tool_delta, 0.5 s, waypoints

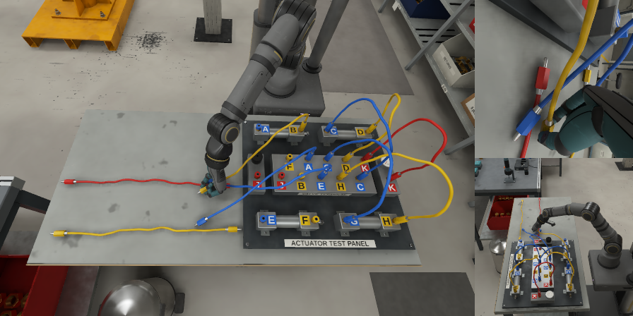R -64 642 212, -61 78 -8, 51 32 -80, 2, tips 13 29 104, 13 50 105, 6 37 57. Base. Camera 1482, 5 89 44, 100 -5 0

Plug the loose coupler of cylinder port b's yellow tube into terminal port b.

R471483457500500500498t501510497i502489497m500500496 B500500500
